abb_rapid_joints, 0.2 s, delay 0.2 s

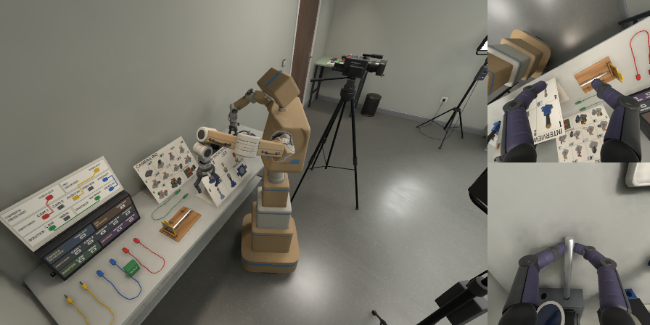R joints 75 60 -119 64 -45 13 -43, 356 -542 879, 5 7 -100, -80 59 0, 8, tips 0 -11 145, 0 13 145. L joints 135 43 -133 93 -80 31 -15, 398 395 1198, 0 0 -100, 83 55 0, 73, tips 0 45 146, 0 -45 147. Torso joints 650. Base. Camera 179 1218 2033, 3 -78 -63, -100 -4 0
T_ROB_R: MoveAbsJ [75.4,60.1,-118.8,64.0,-45.0,13.4,-43.1], vmax, fine, tool0;
T_ROB_R: g_MoveTo 7.6;
T_ROB_R: Set_thumb [0.0,-11.2,144.8];
T_ROB_R: Set_index [0.0,13.0,145.2];
T_ROB_L: MoveAbsJ [135.2,42.9,-132.7,93.1,-79.7,30.5,-15.5], vmax, fine, tool0;
T_ROB_L: g_MoveTo 73.4;
T_ROB_L: Set_thumb [0.0,45.2,146.0];
T_ROB_L: Set_index [0.0,-44.8,147.0];
Set_torso [650.0];
Set_base [0.0,0.0,0.0];

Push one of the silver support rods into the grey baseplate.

T_ROB_R: MoveAbsJ [75.4,59.1,-118.3,64.1,-45.4,12.8,-42.2], vmax, fine, tool0;
T_ROB_R: g_MoveTo 0.0;
T_ROB_R: Set_thumb [0.0,18.9,126.8];
T_ROB_R: Set_index [0.0,-30.0,113.9];
T_ROB_L: g_MoveTo 73.8;
T_ROB_L: Set_thumb [0.0,45.0,145.8];
T_ROB_L: Set_index [0.0,-44.7,146.7];
